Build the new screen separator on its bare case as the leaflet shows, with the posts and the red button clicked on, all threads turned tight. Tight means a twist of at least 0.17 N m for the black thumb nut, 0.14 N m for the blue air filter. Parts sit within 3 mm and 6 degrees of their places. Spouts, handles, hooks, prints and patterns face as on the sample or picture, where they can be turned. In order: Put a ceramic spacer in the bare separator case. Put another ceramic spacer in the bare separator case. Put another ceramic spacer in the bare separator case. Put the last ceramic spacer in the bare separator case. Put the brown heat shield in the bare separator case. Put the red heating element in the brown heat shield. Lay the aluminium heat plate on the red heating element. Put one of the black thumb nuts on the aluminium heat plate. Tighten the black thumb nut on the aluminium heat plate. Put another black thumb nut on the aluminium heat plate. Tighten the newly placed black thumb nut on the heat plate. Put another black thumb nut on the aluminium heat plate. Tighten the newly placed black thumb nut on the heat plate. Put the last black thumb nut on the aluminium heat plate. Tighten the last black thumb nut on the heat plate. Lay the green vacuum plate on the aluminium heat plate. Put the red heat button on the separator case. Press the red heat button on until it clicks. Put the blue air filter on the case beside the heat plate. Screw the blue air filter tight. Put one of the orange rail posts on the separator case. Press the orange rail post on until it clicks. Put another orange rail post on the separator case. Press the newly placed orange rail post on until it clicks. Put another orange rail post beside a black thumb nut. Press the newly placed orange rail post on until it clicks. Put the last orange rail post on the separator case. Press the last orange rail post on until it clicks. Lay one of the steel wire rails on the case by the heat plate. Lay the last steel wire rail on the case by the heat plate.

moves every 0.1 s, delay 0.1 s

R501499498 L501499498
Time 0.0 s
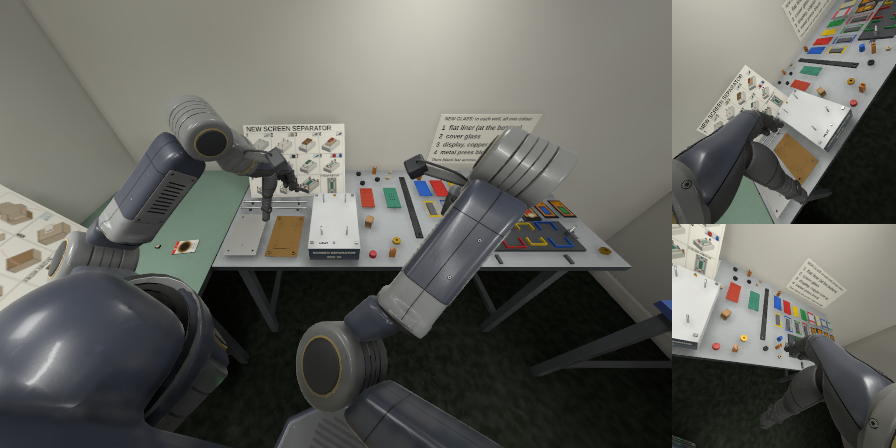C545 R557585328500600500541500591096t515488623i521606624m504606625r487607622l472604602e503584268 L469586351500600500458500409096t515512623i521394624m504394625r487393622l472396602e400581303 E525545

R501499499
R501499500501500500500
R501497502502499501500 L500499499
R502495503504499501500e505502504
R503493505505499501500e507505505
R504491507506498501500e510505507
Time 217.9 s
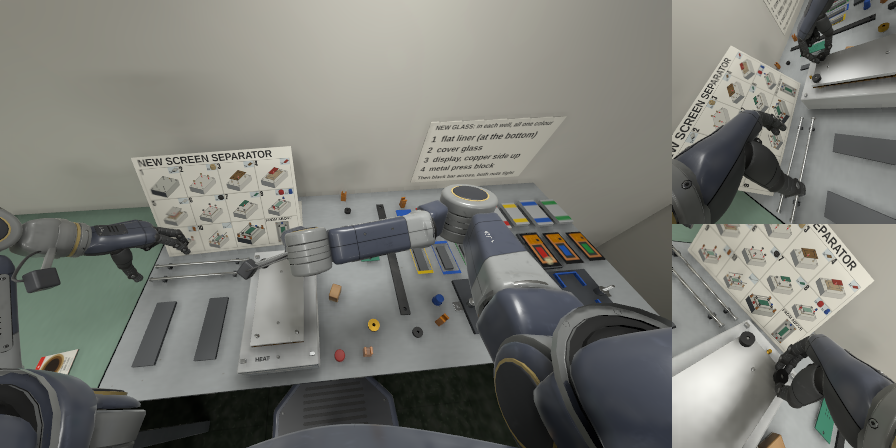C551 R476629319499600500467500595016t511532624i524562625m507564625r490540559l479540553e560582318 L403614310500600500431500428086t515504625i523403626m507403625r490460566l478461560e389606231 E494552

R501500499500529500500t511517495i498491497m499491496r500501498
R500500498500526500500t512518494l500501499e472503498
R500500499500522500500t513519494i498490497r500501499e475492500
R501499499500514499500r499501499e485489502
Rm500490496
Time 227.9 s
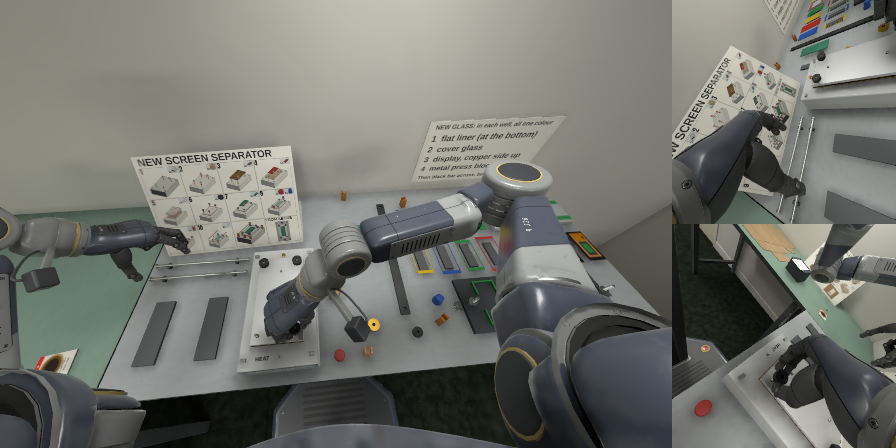C551 R480625277500600500409500458017t515530624i524561625m506562625r489543556l478542551e575569317 L403614310500600500431500428086t515504625i523403626m507403625r490460566l478461560e388606231 E494552

R501505499
hold
hold
hold
R501501499
R501503499
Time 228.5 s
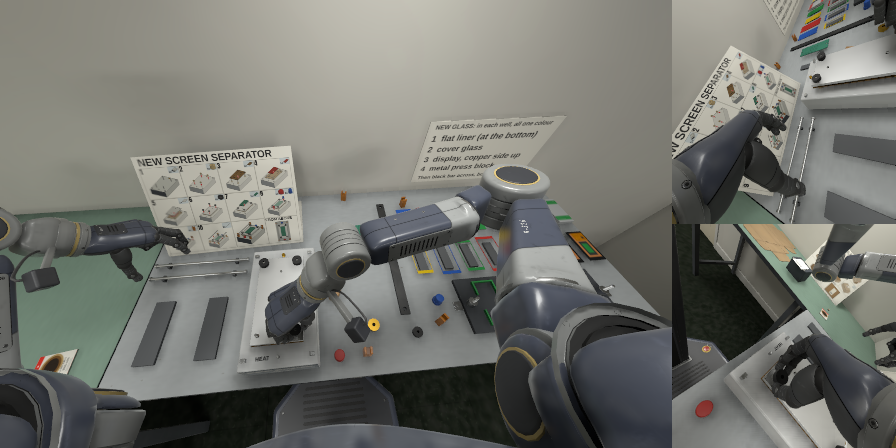C551 R480627277500600499409500458017t515530624i524561625m506562625r489543556l478542551e575571317 L403614310500600500431500428086t515504625i523403626m507403625r490460566l478461560e388606231 E494552

R501504499
R501503499500502500500
R501502500500513500500t502513496m500493497
R501502499501525500500t502515495
R501502499501533499500t502517495i499493498m499492496e498522496
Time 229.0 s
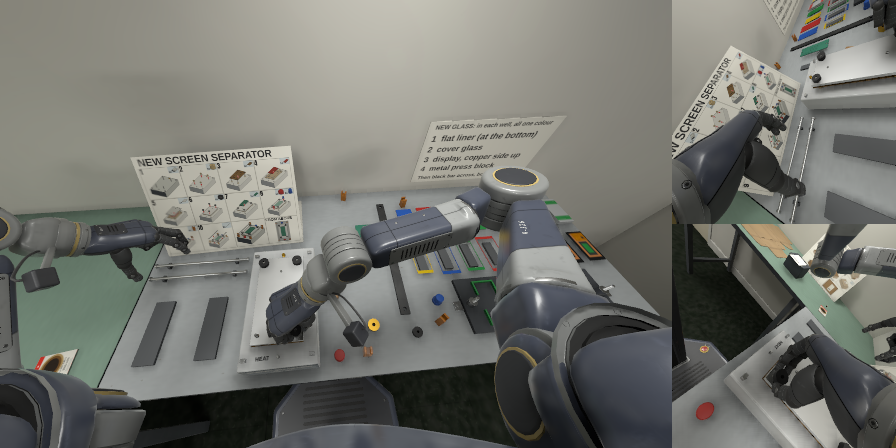C551 R480628277500600499406500465017t515530624i524561625m506562625r489543556l478542551e576572317 L403614310500600500431500428086t515504625i523403626m507403625r490460566l478461560e388606231 E494552

R501501499500539499500t502517495i499492498m499491496
R501501500500543500500
R501501500500546500500
R501501500501543500500
R501501500501536500500e456523496
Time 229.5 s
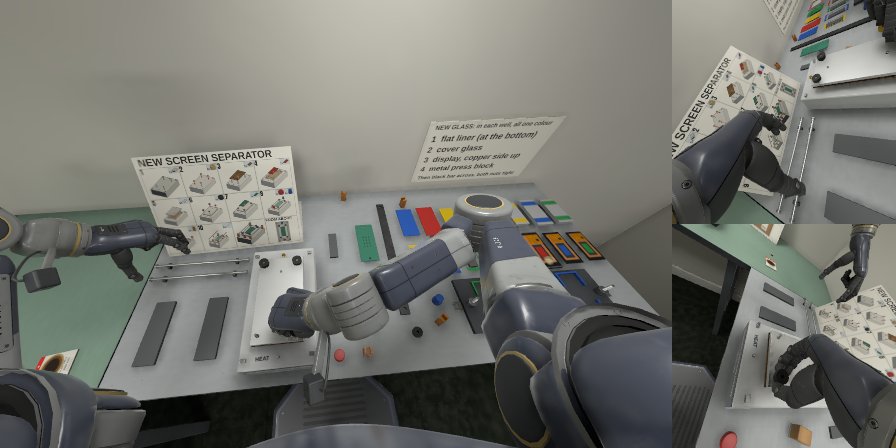C551 R480629277500600499404501528016t515530624i524561625m506562625r489543556l478542551e567588315 L403614310500600500431500428086t515504625i523403626m507403625r490460566l478461560e388606231 E494552

R501500500501524500500
hold
hold
Rt502516495i499494498m500493497
Rt501507498i499497499m500497499
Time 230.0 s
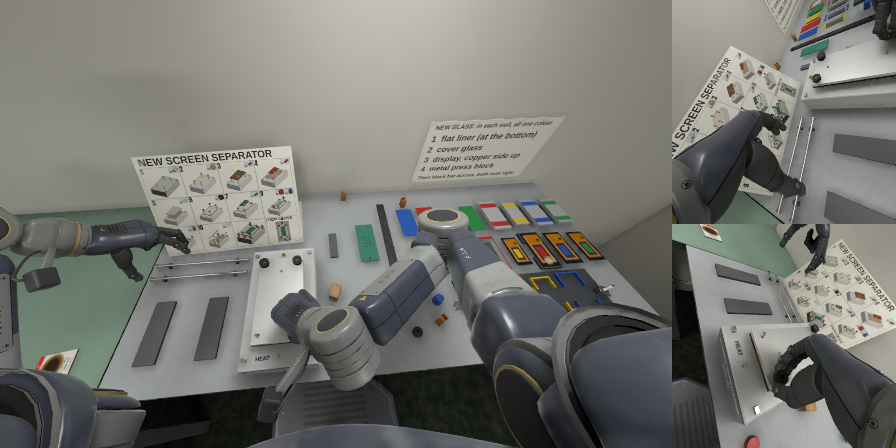C551 R480628277500600500425500567016t516530624i524560625m506561625r489543556l478542551e555594314 L403614310500600500431500428086t515504625i523403626m507403625r490460566l478461560e388606231 E494552

R502497499t500499500i500501500m500501500
R502494499t500498500i500502500m500502500
R502491499t500497500i500502500m500502500
R502490499t500497500i500502500m500503500
R501491498t500499500i500502500m500502500
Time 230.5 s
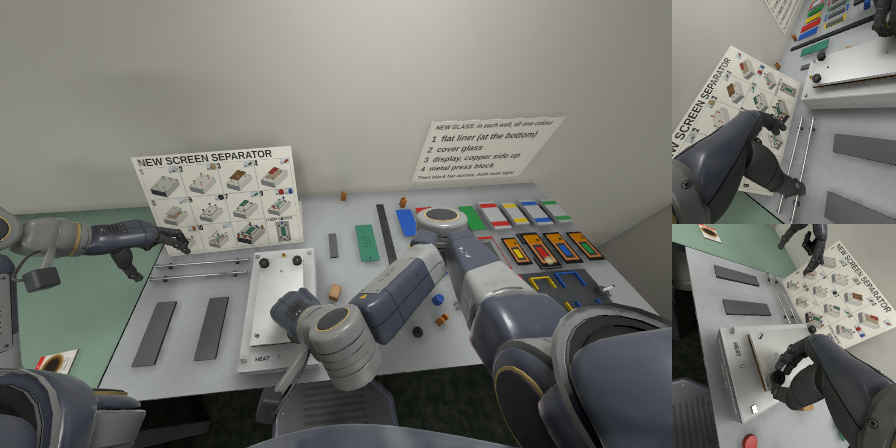C551 R480626277500600500426500567022t516527624i524563626m506564625r489543556l478542551e554594314 L403614310500600500431500428086t515504625i523403626m507403625r490460566l478461560e388606231 E494552

R501493498i500504500m500502500r500498503l500499501
R501496499r500498506l501498505
Rm500501500r501498506l500499504
Rt499500500r500500503l501498504
Rr500500502l501498503
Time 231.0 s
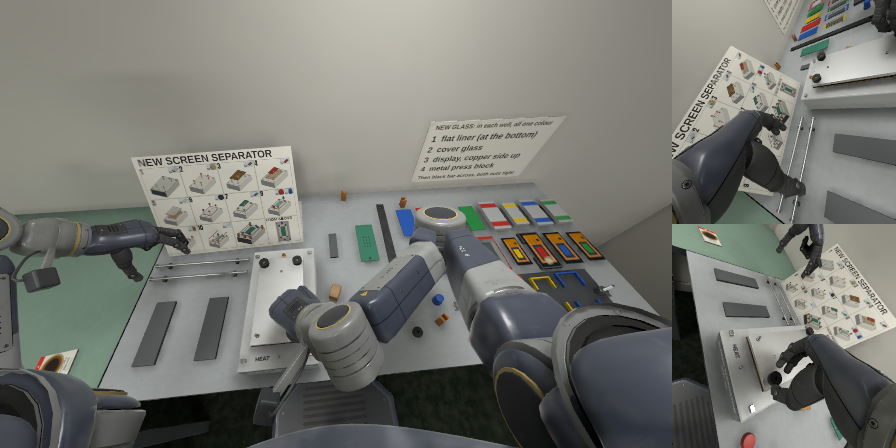C551 R480624277500600500425500567026t516526624i524567626m506567625r490540562l478540555e553593314 L403614310500600500431500428086t515504625i523403626m507403625r490460566l478461560e388606231 E494552

Rr500500502l501499503
Ri499500500r500499503
Rr500500502
Rr500500502l500500501
R501500499
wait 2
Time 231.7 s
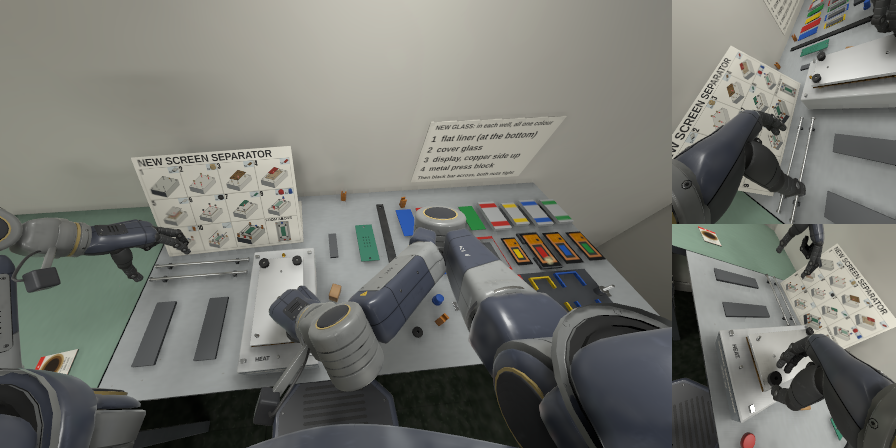C551 R480624277500600500425500567026t515526624i523567626m506567625r490540566l479538559e553593314 L403614310500600500431500428086t515504625i523403626m507403625r490460566l478461560e388606231 E494552

R501500499500485500500t500504500i500495500m500497500e522491503
R501500499500469500500t500505500m500496500
R502500500499459500500t500505500i500494500m500496500
R502500499499453500500t500504500i500495500m500496500e549469501
R501499500500453501500t500504500m500496500e536462503
